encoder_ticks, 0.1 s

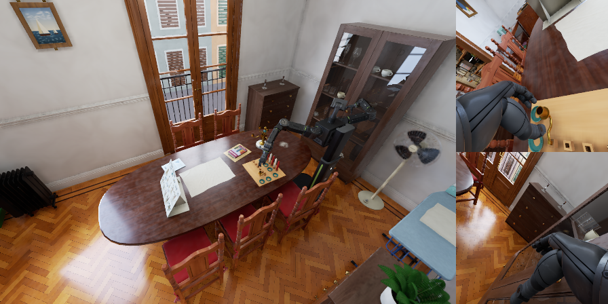R joints 59 134 -67 90 -43 62 133, 215 -644 343, 0 0 -100, 100 0 0, 81, tips 13 -10 103, 18 89 104, 3 90 105, -11 90 102, -24 88 86. L joints 104 37 106 84 -108 -33 3, 162 756 163, -1 -5 -100, 47 -88 4, 40, tips 13 -13 104, 20 -65 106, 5 -66 106, -8 -34 56, -18 -33 50. Torso joints 704. Base. Camera -795 1778 1497, 63 -41 -66, -52 -85 3
2714,3572,1282,3073,1562,2749,3565,81,13,-10,103,18,89,104,3,90,105,-11,90,102,-24,88,86,3227,2472,3257,3001,815,1675,2086,40,13,-13,104,20,-65,106,5,-66,106,-8,-34,56,-18,-33,50,704,0,0,2048

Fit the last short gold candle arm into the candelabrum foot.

2713,3572,1282,3073,1562,2748,3565,81,13,-10,103,18,89,104,3,90,105,-11,90,102,-24,88,86,3124,2545,3275,2901,794,1632,2219,40,13,-13,104,20,-66,106,5,-66,106,-8,-34,55,-18,-33,50,704,0,0,2048
